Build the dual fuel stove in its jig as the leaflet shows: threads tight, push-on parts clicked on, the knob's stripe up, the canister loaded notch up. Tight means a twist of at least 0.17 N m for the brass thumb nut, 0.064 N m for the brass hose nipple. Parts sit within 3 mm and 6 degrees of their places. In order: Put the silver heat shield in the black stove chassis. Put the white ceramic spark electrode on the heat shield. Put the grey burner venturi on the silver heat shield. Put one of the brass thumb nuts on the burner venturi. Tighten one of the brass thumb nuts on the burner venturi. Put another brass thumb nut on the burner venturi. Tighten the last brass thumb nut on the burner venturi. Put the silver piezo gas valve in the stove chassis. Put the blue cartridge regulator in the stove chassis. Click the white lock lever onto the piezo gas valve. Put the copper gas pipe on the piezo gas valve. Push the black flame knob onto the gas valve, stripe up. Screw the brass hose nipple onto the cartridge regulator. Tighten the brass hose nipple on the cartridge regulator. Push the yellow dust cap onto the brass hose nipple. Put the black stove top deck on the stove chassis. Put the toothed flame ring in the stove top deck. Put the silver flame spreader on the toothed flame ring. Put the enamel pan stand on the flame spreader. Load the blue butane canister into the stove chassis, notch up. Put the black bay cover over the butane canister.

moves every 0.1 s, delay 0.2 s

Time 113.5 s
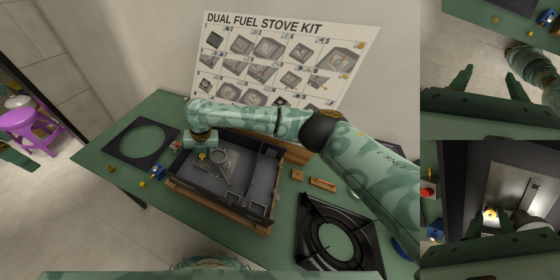C550 R494620329499600499599501511031e562558306 L394575295501600499594499466070e363534231 E500550

R500500500501444500500
R500500500501445500500
R500500499501444500500
R500499499501444499500
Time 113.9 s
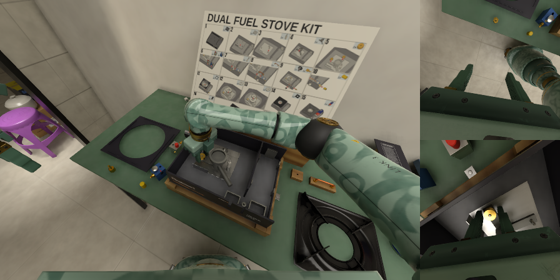C550 R493621329499600499552501585031e562563304 L394575295501600499594499466070e363534231 E500550

R500500499500445499500
R500500500500445500500e498511496
R501500500500444500500
R501500500501444500500
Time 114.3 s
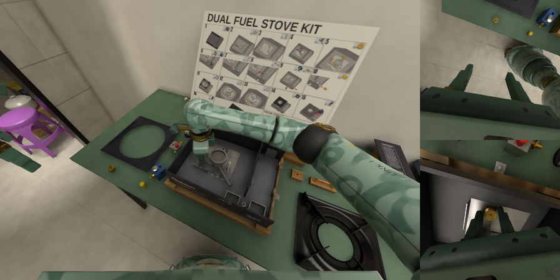C550 R493621329500600499484501599031e562565303 L394575295501600499594499466070e363534231 E500550

R500499500501444500500
R500500499501445500500
R500500500500444500500
R501500500500445500500
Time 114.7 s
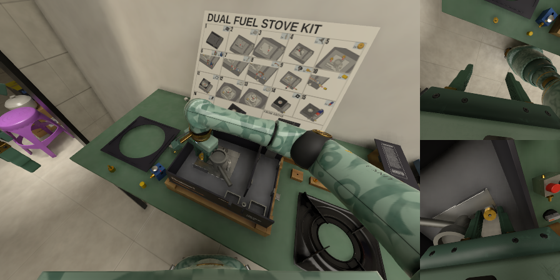C550 R493621329499600500417500556031e561569302 L394575295501600499594499466070e363534231 E500550

R500499499501445500500
R500499499501445500500e497509495
R500500500500445500500
R500500500500444500500
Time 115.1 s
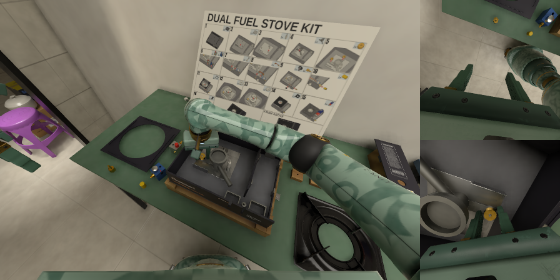C550 R493621329499600500402499479031e560572300 L394575295501600499594499466070e363534231 E500550

R500500500501444500500
R500500499501445500500
R501499499500444500500
R501499500500447500500
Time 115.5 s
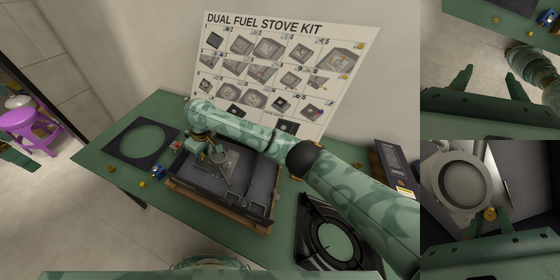C550 R493621329499600499448499415031e559575299 L394575295501600499594499466070e363534231 E500550

R500500500500466500500
hold
hold
hold
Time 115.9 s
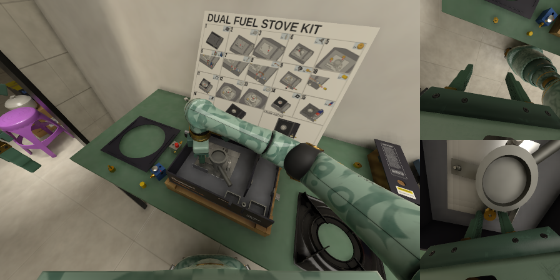C550 R493621329499600499505499400031e558576298 L394575295501600499594499466070e363534231 E500550

R500499500500500500485
hold
hold
hold
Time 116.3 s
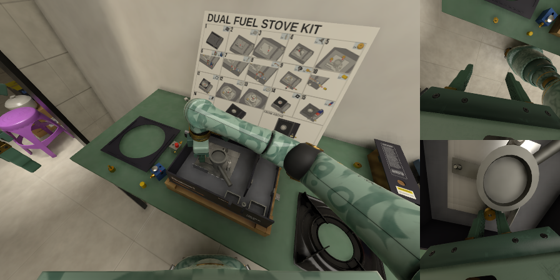C550 R493621329499600499506499400022e558576298 L394575295501600499594499466070e363534231 E500550

R501500500500512500500e500502499
R501500500500533500500
R500500500500549500500
R500500500500553500500
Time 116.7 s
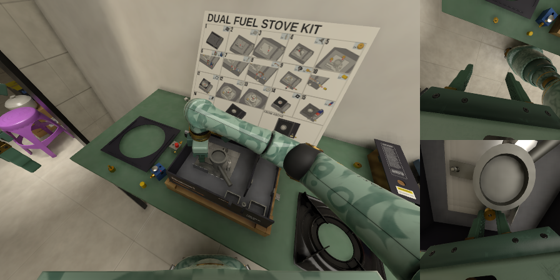C550 R494621329499600499493499400022e558576298 L394575295501600499594499466070e363534231 E500550

R500500500500553500500
R500500500500553500500
R500500500500554500500
R500500500500555500500e502496502
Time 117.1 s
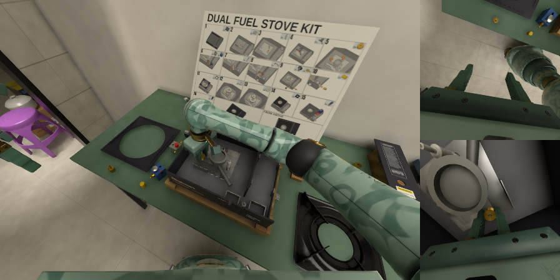C550 R493621329499600499426499433022e559574299 L394575295501600499594499466070e363534231 E500550

R500499500500555500500
R500499500500555500500
R500499500500554500500
R500499500500554501500
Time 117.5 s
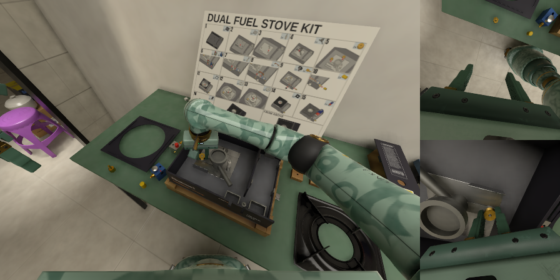C550 R493621329500600500400500506022e560572300 L394575295501600499594499466070e363534231 E500550

R500499500500554501500
R500499500500554501500
R500499500500555501500e501496502
R500499500500555501500
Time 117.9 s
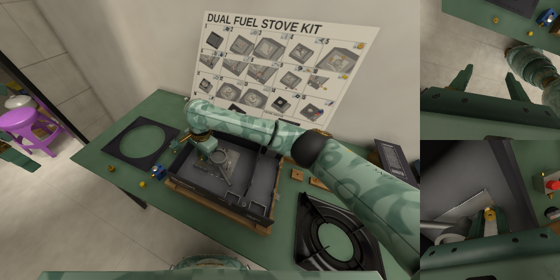C550 R493621329500600500441500581022e561568302 L394575295501600499594499466070e363534231 E500550

R500499500500554501500
R500499500500553501500
R500499500499554501500
R500499500499554501500
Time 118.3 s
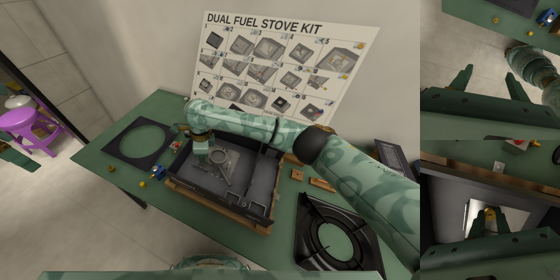C550 R493621329500600500507500600022e561566303 L394575295501600499594499466070e363534231 E500550

R500499499499555500500
R500499499500556500500
R500499499500556500500
R500499499500555501500
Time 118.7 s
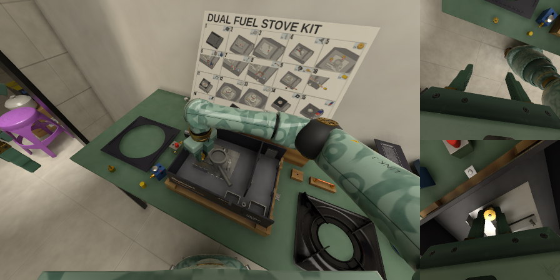C550 R494621329500600499575500566024e562562304 L394575295501600499594499466070e363534231 E500550

R500499500499555501500
R500499500499555500500e500494502
R500499500500555500500
R500499499500555500500
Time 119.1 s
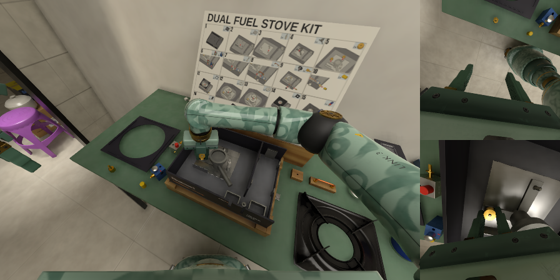C550 R494621329499600499600501494024e562558305 L394575295501600499594499466070e363534231 E500550

R500499499500543500500
R500499500500522500500
hold
R500499500500501500500
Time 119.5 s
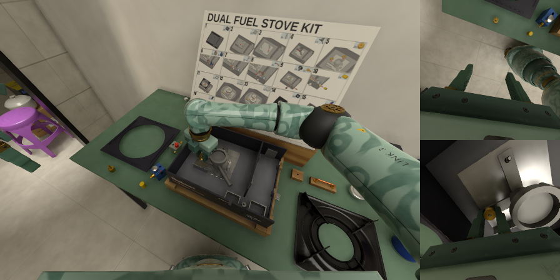C550 R494621329500600499574500433023e562555306 L394575295501600499594499466070e363534231 E500550

hold
hold
R500499500500514500500
R500499500500526500500
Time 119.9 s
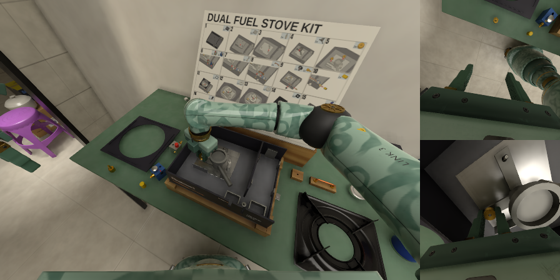C550 R493621329500600499573500432022e562555306 L394575295501600499594499466070e363534231 E500550

R500499499500521501500
hold
R500499500500502500500
hold
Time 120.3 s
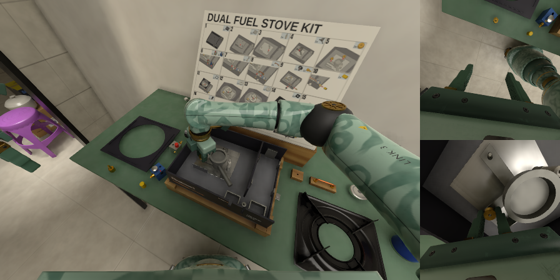C550 R494621329499600499555500416024e562554306 L394575295501600499594499466070e363534231 E500550

hold
R500499500500501500510
R500499500500501500508
hold
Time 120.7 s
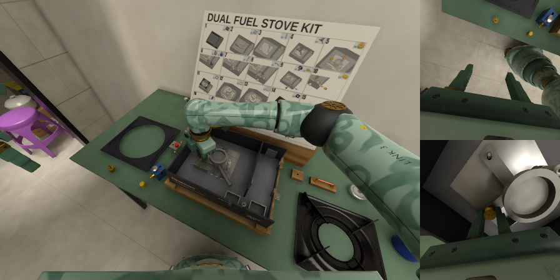C550 R493621329500600499555500416024e562554307 L394575295501600499594499466070e363534231 E500550

R500500499
R501499499
R501495499
R500489500
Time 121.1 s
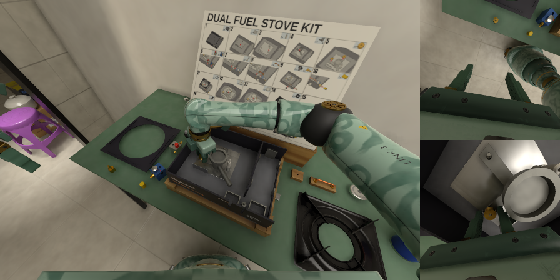C550 R493621329500600499554500416032e562553307 L394575295501600499594499466070e363534231 E500550

R500481500
R500476499
R500478499
R500484500
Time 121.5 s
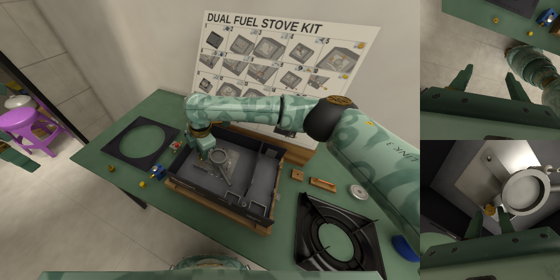C550 R494615329500600500554500416032e562551307 L394575295501600499594499466070e363534231 E500550

R500491500
hold
hold
hold
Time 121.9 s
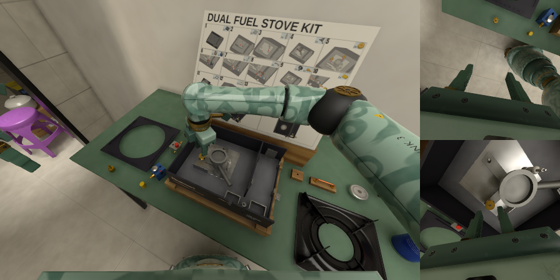C550 R493609329500600499554500416032e563546308 L394575295501600499594499466070e363534231 E500550

R498491497500496500515
R496481494500492500500
R497468489500485500500
R502461485500478500500e506482501
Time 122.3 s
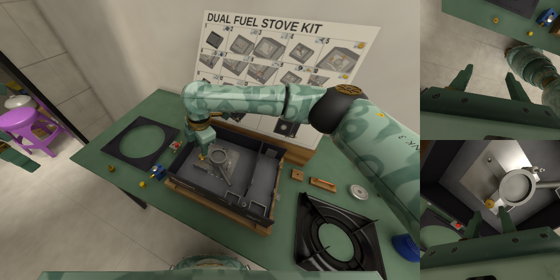C550 R493607328500600499557500418047e563545308 L394575295501600499594499466070e363534231 E500550

R517462482500474500500
R534471481500472500500
R550483482500472500500
R559492484500474499500e556505488
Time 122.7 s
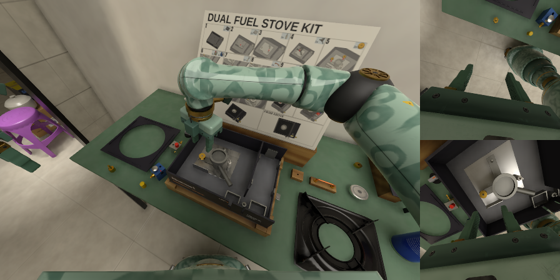C550 R497592322499600500580501440047e567538308 L394575295501600499594499466070e364534231 E500550

R563498486499475499500
R564500488499476499500
R565501489499476499500
R565501490499476499500e554511466
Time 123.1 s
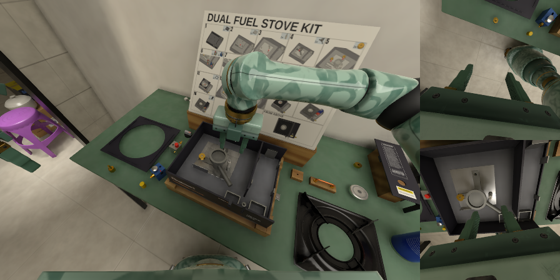C550 R521589316499600500597501474047e590539303 L394575295501600499594499466070e363534231 E500550

R566500491500475499500e552512460
R565500493500475499500e547509457
R566500495499475498500e543506454
R566501497499475498500
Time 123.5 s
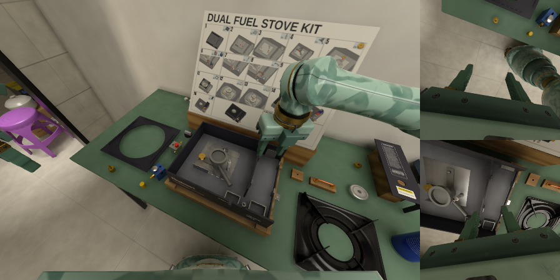C550 R548589313498600500600502509047e613544289 L394575295501600499594499466070e363534231 E500550

R566501499500475499500
R567501500500475499500
R567501503500475499500
R565503505500476499500
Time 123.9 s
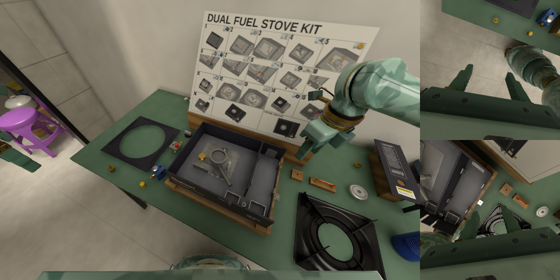C550 R575590312499600500590501544047e629546270 L394575296501600499594499466070e363534231 E500550

R564507506500475499500
R563513508500475499500
R560521510500475498500
R557528511500475498500
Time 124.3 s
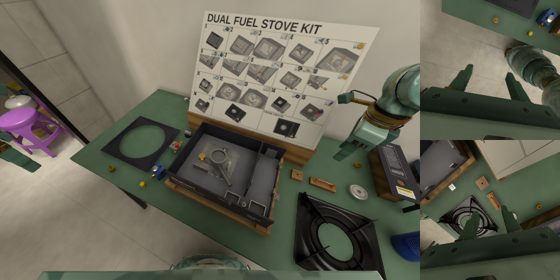C550 R601592315499600499568502573047e637544253 L394575296501600499594499466070e363534231 E500550

R555533512501476499500
R553536513501476499500
R552537514501476499500
R551537515501476499500
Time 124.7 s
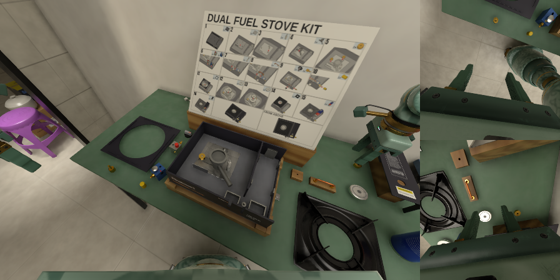C550 R624604320499600499538501592047e638545249 L394575295501600499594499466070e363534231 E500550

R550536516501477499500
R545533514501479499500
R534525510501484499500
R523517506501490499500
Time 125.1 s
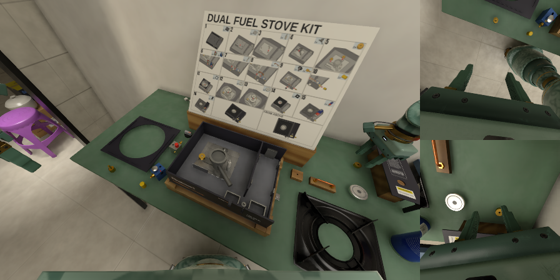C550 R645619326499600499505501600047e635552254 L394575295501600499594499466070e363534231 E500550

R511508503501495498500
hold
R501500500500500499500
hold
